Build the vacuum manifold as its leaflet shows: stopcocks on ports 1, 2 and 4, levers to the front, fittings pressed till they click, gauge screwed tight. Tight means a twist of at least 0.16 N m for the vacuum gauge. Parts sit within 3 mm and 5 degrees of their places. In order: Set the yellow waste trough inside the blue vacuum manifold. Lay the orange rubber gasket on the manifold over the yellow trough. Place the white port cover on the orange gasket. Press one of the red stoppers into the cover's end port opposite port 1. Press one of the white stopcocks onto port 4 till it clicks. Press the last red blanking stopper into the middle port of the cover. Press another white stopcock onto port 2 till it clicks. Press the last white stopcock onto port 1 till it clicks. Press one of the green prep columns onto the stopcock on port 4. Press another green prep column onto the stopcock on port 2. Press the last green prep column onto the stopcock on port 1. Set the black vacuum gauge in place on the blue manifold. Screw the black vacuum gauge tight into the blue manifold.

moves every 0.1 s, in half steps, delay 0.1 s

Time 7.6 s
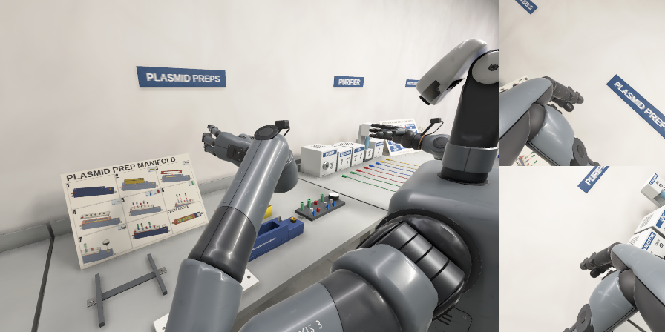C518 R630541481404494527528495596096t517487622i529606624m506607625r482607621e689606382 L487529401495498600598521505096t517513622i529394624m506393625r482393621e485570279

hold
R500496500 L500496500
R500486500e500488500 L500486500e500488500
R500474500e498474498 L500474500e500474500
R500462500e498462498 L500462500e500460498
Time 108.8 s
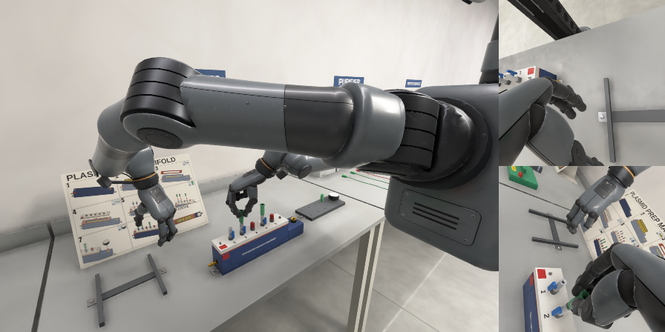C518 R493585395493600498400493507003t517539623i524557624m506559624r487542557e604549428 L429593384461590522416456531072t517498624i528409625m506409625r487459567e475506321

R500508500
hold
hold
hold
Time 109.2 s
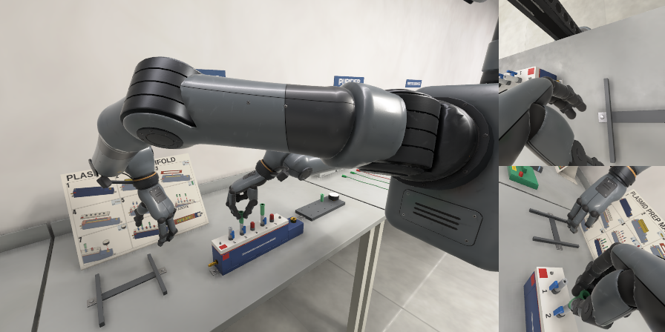C518 R493586395493600498400493507003t517539622i524557624m506559623r487542557e604549428 L429593384461590522416456531072t517498624i528409625m506409625r487459567e475506321

R500516500
R500524500
R502528500
R502532502
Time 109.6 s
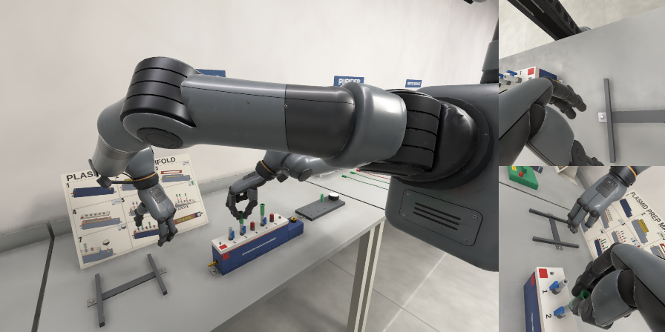C518 R493587394492600498401492507003t517538622i524556624m506559623r487542557e604549428 L430592384461590522416456531072t517498624i528409625m506409625r487459567e475506321

R500530502
R500522502
R500508502
R500498502
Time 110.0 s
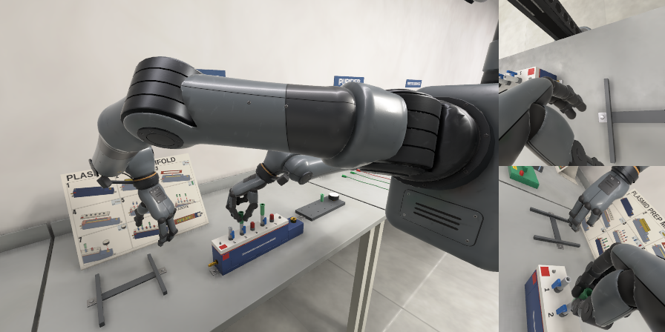C518 R493588394492600498401492507002t517538622i524555623m506559623r487542557e604550428 L430593384461590522416456531072t517498624i528409625m506409625r487459567e475506321

R500498502
hold
hold
hold
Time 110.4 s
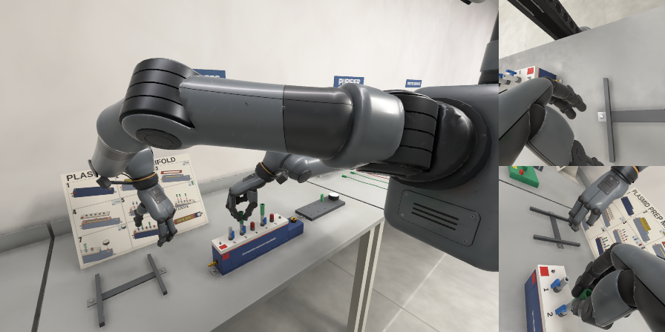C518 R493588395493600498400493507003t517538622i524555623m506559623r487542557e604550428 L429593384462590522416456531072t517498624i528409625m506409625r487459567e475506321

R500492500
R500486500
R500482500
R502480500
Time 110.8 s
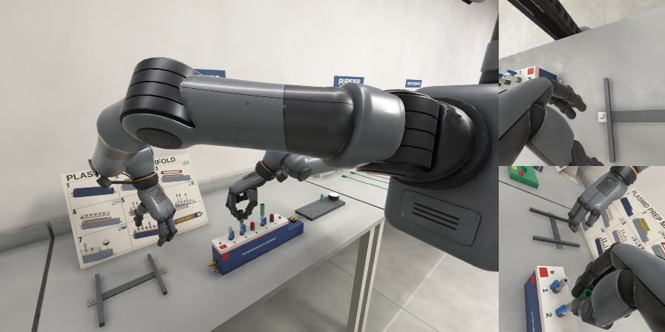C518 R493586395493600498400493507003t516538622i524555623m506559623r487542557e604549428 L429593384461590522416456531072t517498624i528409625m506409625r487459567e475506321

R502486500i500495498m500490495r500501499 L502500500
hold
hold
hold
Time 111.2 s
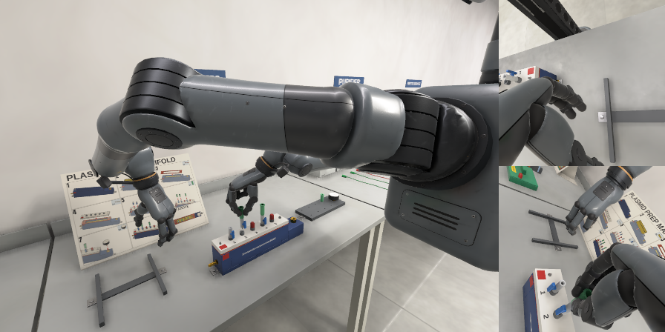C518 R493584395493600498400493507003t517538622i524555623m506559623r486543556e604548429 L429593384461590522416456531072t517498624i528409625m506409625r487459567e475506321

R500506498499504504500
R501512496501508506500
R500512498 L500498498
R500510498
